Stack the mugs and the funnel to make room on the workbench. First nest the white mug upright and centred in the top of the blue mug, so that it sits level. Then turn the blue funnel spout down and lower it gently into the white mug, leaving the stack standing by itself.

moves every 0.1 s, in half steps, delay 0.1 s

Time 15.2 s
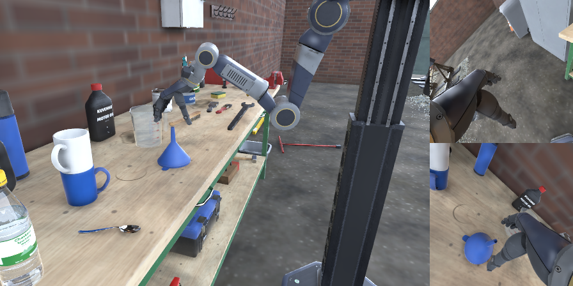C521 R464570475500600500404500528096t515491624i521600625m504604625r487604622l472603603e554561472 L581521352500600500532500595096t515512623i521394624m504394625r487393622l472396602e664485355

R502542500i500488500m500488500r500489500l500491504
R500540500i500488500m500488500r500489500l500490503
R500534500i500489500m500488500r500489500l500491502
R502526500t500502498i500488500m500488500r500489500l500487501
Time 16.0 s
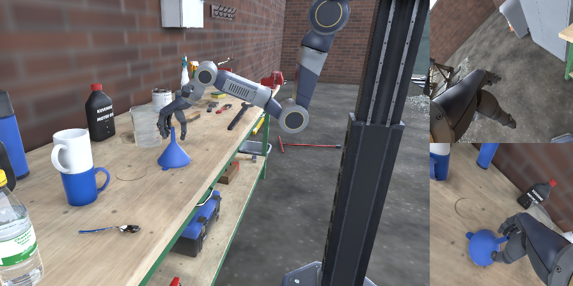C521 R463582474500600500404500528044t515513625i521571626m504572625r487574622l472575609e560562470 L581521352500600500532500595096t515512623i521394624m504394625r487393622l472396602e664485355

Rt500501500i500498500
Rt500508499i500495499m500496499
Rt500505500i500496500m500495500r500495500l501495500
Rt500506500i500495500m500495500r500494500l501495500
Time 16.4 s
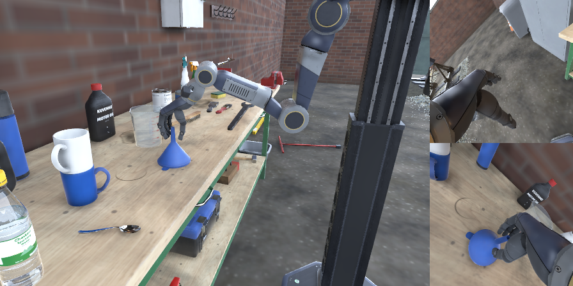C521 R463582474500600500404500528032t515521624i521567625m504569625r487570622l472573609e560562470 L581521352500600500532500595096t515512623i521394624m504394625r487393622l472396602e664485355

Rt500504500i500496500m500496500r500494500l500495500
Rt500505500i500495500m500495500r500494500l500495500
Rt500505500i500495500m500495500r500494500l500495500
Rt500505500i500495500m500495500r500494500l500495500
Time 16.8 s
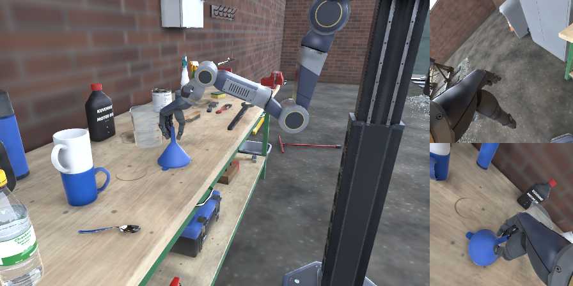C521 R463582474500600500404500528022t515526624i521562625m504563625r487564622l472567609e560562470 L581521352500600500532500595096t515512623i521394624m504394625r487393622l472396602e664485355

Rt500505500i500495500m500495500r500494500l500495500
Rt500505500i500495500m500495500r500494499l500495500
Rt500501500i500495500m500495500r500494499l500495500
R504498503t500505499i500498499m500499499l500493500
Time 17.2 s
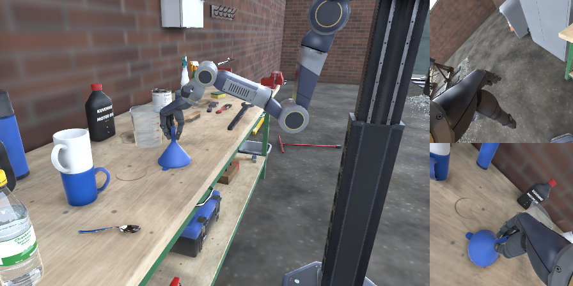C521 R463582474500600500404500528011t515531625i521556626m504557626r487555622l472559609e560562470 L581521352500600500532500595096t515512623i521394624m504394625r487393622l472396602e664485355

Rt501513496i499495498m501498498
Rt502521492i499492496m501496497
Rt502521493i499490496m501494497
Ri499489496m500492497r500499500
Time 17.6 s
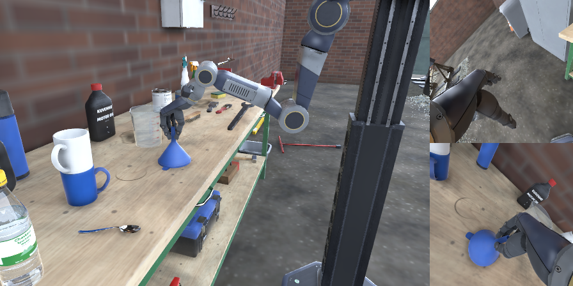C521 R463582474500600500404500528008t516534624i521556625m504559626r487552621l472553609e560562470 L581521352500600500532500595096t515512623i521394624m504394625r487393622l472396602e664485355

Rt500512496i499492497m500493497
Rt500512496
hold
R502496500m501494498 L502498502500500502500t500496501i500504501m500504500r500504500l500503502
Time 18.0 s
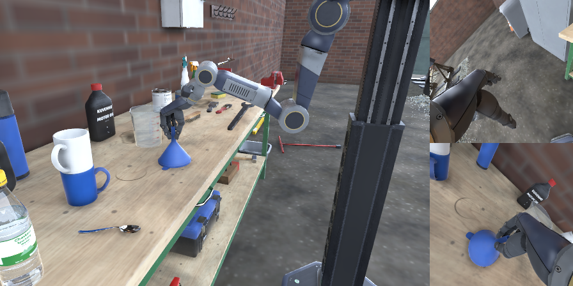C521 R463582474500600500404500528008t516533624i521556625m504558625r487551621l472553609e560562470 L581521352500600500532500595096t515512623i521394624m504394625r487393622l472396602e664485355

R502480500 L499500504501500506500t500489501i500512501m500512500r500512500l500509505
R502460500 L499502506504498511500t500489501i500513501m500512500r500512500
R504440501 L496502509507496518500t500487500i500511500m500512500r500512500l501509504
R507426495496498499500 L492504511510496524500t500488500i500511500m500512500r500512500l501510503
